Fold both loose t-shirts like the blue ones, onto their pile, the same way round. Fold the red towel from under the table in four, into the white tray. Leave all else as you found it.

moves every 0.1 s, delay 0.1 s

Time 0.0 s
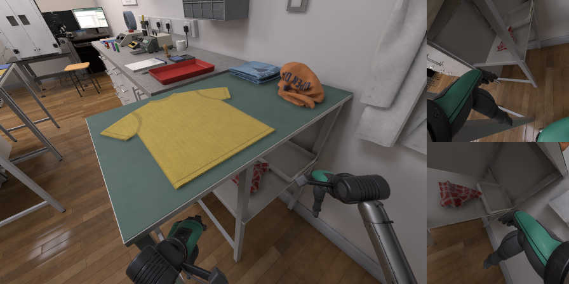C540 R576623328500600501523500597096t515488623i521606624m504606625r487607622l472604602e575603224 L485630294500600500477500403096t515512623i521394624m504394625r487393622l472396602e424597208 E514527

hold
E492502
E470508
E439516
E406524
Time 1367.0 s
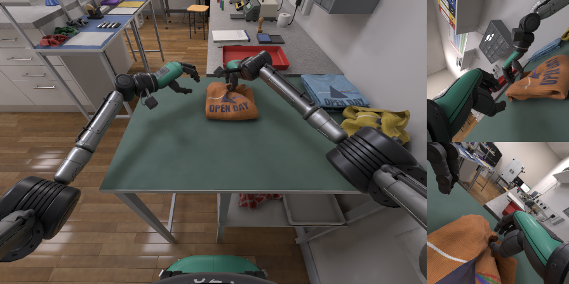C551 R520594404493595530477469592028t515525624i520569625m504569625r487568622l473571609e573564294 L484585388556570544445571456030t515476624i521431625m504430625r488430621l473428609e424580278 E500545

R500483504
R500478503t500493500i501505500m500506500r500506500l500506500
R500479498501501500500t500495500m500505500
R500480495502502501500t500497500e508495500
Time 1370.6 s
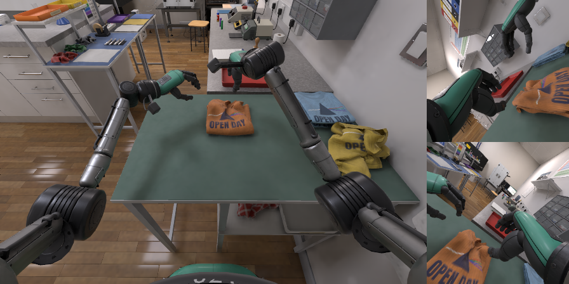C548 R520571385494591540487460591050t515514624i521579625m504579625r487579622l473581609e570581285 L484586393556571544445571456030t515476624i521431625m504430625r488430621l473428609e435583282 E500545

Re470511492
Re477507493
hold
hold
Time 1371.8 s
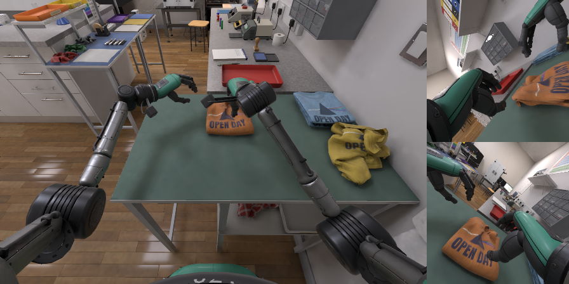C548 R519585370497591542493458590065t515506624i521587625m504587625r487588622l473587609e571592272 L481591394556571544445571456030t515476624i521431625m504430625r488430621l473428609e435583282 E500545

R498525476500503500500l500501500 L494507502500500501500
R499522486l500501500e498511479 L495507501
R500519496l500501500e496507487 L496506501
R500518501 L496507501
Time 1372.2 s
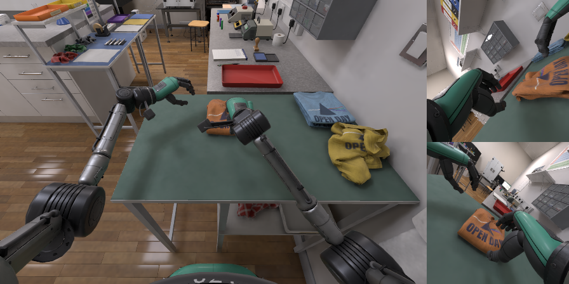C548 R519596363498591542496458590066t515506624i521587625m504587625r487588622l472589609e572597262 L478594395555571544444570456030t515476624i521431625m504430625r488430621l473428609e435583283 E500545

R500518502 L497506501
R500518502 L497506501
R500516501 L497506500
R500509500 L498503500
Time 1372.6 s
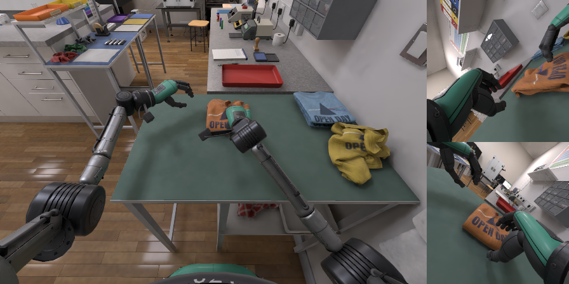C548 R519604363499591542496458591066t515506624i521587625m504587625r487588622l472590609e572599258 L476597395555571544444571456030t515476624i521431625m504430625r488430621l473428609e435582283 E500545

R501503500 L499501500
hold
hold
R500505500495500500500t500502500i500498500m500498500r500498500l500499500
R500510501491500499500t501506500m500499500r500496500l500496500
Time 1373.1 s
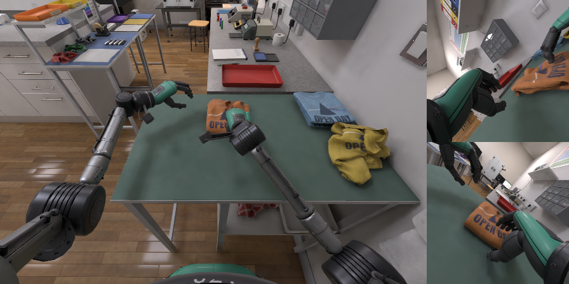C548 R519606363499591541496459591066t515506624i521587625m504587625r487588622l472589609e571599258 L476598395555571544444570456030t515476624i521431625m504430625r488430621l473428609e435582283 E500545

R499509502489500499500t500503500m500498500r500498500l500499500
R499505503489500500500t500505500i500498500r500494500l500496500e500492518
R500503504490500500500t501512500i499493500m500496500r500494500l500495500e504490519
R501502504492500500500t500505500i500496500m500495500r500496500l500496500e503491515
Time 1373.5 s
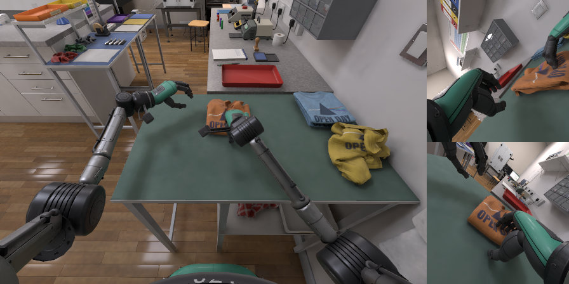C548 R519609364499596528496472596060t515510624i521585625m504585625r487584622l473586609e570597263 L476598395555571544444570456030t515476624i521431625m504430625r488430621l473428609e435582283 E500545

R501501503i500496500m500495500r500497500l500498500e501495509
R500501502t500502500i500498500m500499500r500496500l500496500
R500500502t501512498i500493499m500498499r500496500
R500500502502500500500t500503500i500495500m500495500r500496500
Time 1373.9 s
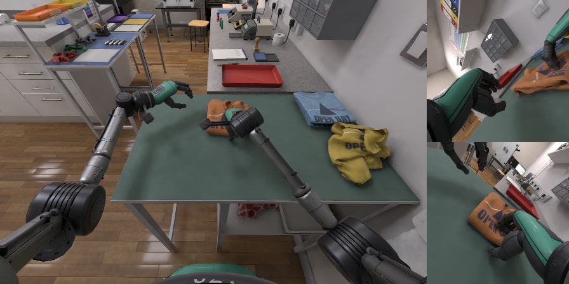C548 R519610365499598521496479598049t515516624i521579626m504580625r487579622l473581609e571595267 L476598395555571544444570456030t515476624i521431625m504430625r488430621l473428609e435582283 E500545

R500500503503500500500t500501500i500496500r500497500l500497500
R500500502503500500500t499499501i500496500m500496500r500495500l500496500
R500500502502500500500m500495500l500496500
R500500502502500500500t500503500i500495500m500495500r500495500l500496500
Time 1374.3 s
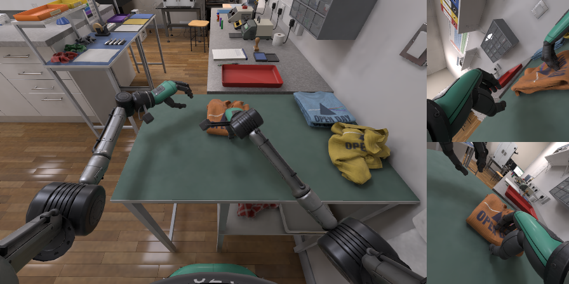C548 R519610366499597524496476597038t515521624i521573625m504575625r487574622l473576609e571595267 L476598395555571544444570456030t515476624i521431625m504430625r488430621l473428609e435582283 E500545

R500500503503500500500t500504500m500496500l500496500
R500501502503500500500t500504500i500496500m500495500r500495500l500495500
R500501502503500500500t500503500i500496500m500495500
R500500502504500500500t500505499m500499500r500496500l500495500
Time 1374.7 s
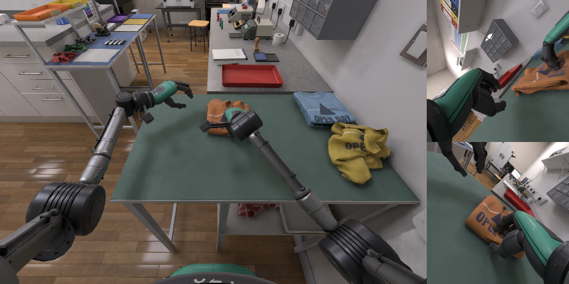C548 R519610367499596528496472596029t515525624i521568625m504570625r487568622l473571609e572595266 L476598395555571544444570456030t515476624i521431625m504430625r488430621l473428609e435582283 E500545

R501501502504500500500t501517496i500491498m500497499r500496500l500495500
R500501502504500500500t503527491i499486496m500493498r500496500
R500500502505500500500t503526490i499486495m500492498l500497500
R500500502505500501500t502517492i500489496m500493498r500496500l500497500
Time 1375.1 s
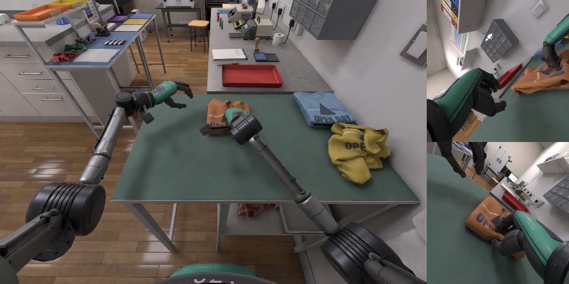C548 R519610369499594534496466594003t516543620i520559623m504563624r487563622l472565609e572596264 L476598395555571544444570456030t515476624i521431625m504430625r488430621l473428609e435582283 E500545

R500501502505500501500t502515493i500489496m501494498l500496500
R500501502504500500500t502516493i500488496r500497500
R500500501504500500500i499487496m500495499r500497499l500497500
R500500501t502517493m500495499
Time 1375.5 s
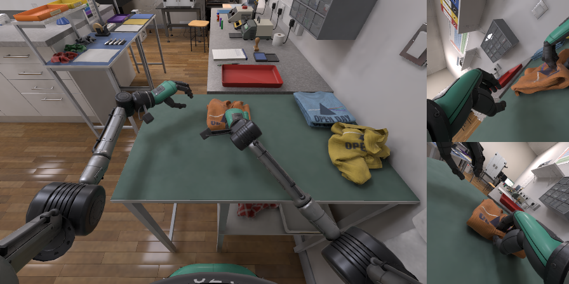C548 R519610370499592540496460592002t517543620i521559624m505560623r487560622l472561609e573597263 L476598395555571544444570456030t515476624i521431625m504430625r488430621l473428609e435582283 E500545

R500500501501500500500i499486495m500494498r500497500l500498500
Rt502518492i499485495m500494498l500498500
Rt502518491m500494498r500497500
Rt502519491i499484494m500494498l500498500
Ri500483494m501494498
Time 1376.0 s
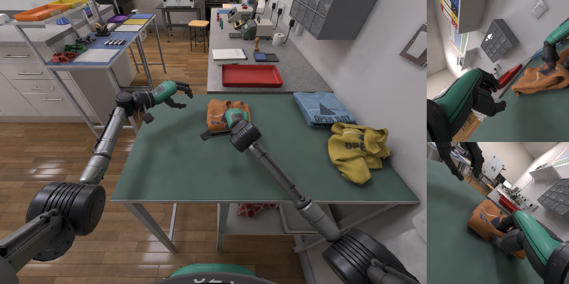C548 R519610370499591542496458591001t517543621i520559625m504559624r487556622l472558609e573597262 L476598395555571544444570456030t515476624i521431625m504430625r488430621l473428609e435582283 E500545

Rt502520491m501494498
Rm500493498r500498500l500499500
Rt502521490i499483493l500499500
Rm500492497r500498500l500498500
Rt502522489i498482493r501498499
hold
